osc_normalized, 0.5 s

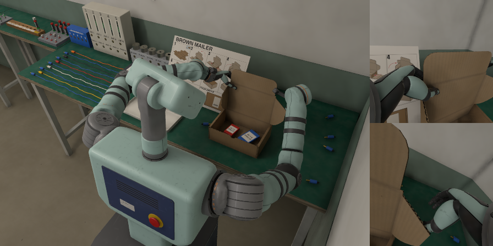R 666 -210 168, 10 30 -95, 95 -30 1, 45, tips 13 11 105, 18 69 105, 3 68 105. L 659 31 204, -2 -77 -64, -100 4 -1, 0, tips 15 -36 104, 18 -45 105, 7 -45 104. Base. Camera -354 -361 1037, 60 40 -70, 51 -86 -5

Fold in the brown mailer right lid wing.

[-0.235, 0.255, -0.043, 0.423, -0.128, 0.003, -0.16, 0.000, 0.000, 0.000, 0.000, 0.000, 0.000, 0.000, 0.000, 0.000, 0.002, -0.008, -0.002, 0.000, 0.000, 0.000, 1.00, 0.000, 0.000, 0.000, 0.000, 0.000, 0.000, 0.000, 0.007, 0.004, 0.000, 0.000, 0.000]
